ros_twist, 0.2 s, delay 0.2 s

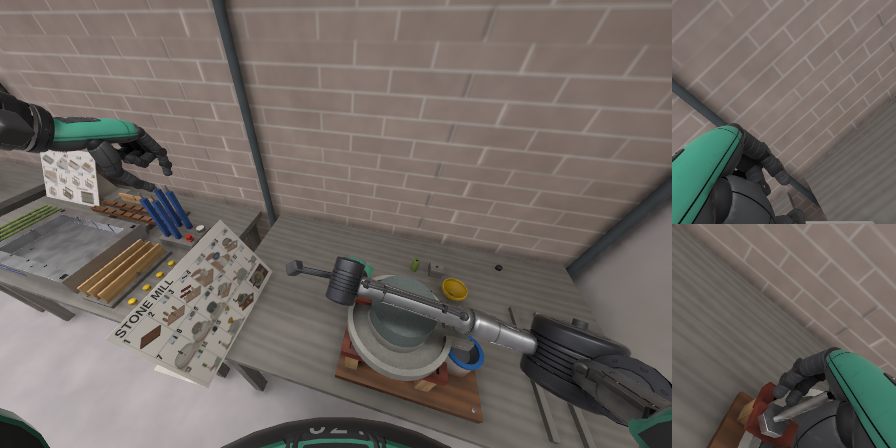R 399 -27 284, 0 0 -100, 97 -26 0, 42, tips 14 19 124, 24 75 126, 6 75 125, -10 40 65, -22 40 58. L 448 330 579, 23 -11 -97, -88 41 -26, 13, tips 15 -27 124, 15 -68 125, 7 -43 74, -10 -40 66, -22 -39 59. Base. Head 0 42. Camera 84 0 792, 74 0 -67, 0 -100 0

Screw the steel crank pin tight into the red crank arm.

right_twist: {linear: {x: 0.000, y: 0.002, z: 0.019}, angular: {x: 0.00, y: 0.00, z: 0.35}}
right_gripper: {position: 0.042}
right_thumb: {thumb_x: 0.000, thumb_y: 0.000, thumb_z: 0.000}
right_index: {index_x: 0.000, index_y: 0.000, index_z: 0.000}
right_middle: {middle_x: 0.000, middle_y: 0.000, middle_z: 0.000}
right_ring: {ring_x: 0.000, ring_y: 0.000, ring_z: 0.000}
right_little: {little_x: 0.000, little_y: 0.000, little_z: 0.000}
left_twist: {linear: {x: 0.000, y: 0.000, z: 0.000}, angular: {x: 0.00, y: 0.00, z: 0.00}}
left_gripper: {position: 0.014}
left_thumb: {thumb_x: 0.000, thumb_y: 0.000, thumb_z: 0.000}
left_index: {index_x: 0.000, index_y: 0.000, index_z: 0.000}
left_middle: {middle_x: 0.000, middle_y: 0.000, middle_z: 0.000}
left_ring: {ring_x: 0.000, ring_y: 0.000, ring_z: 0.000}
left_little: {little_x: 0.000, little_y: 0.000, little_z: 0.000}
cmd_vel: {linear: {x: 0.000, y: 0.000}, angular: {z: 0.00}}
head: {pan: 0.00, tilt: 0.00}
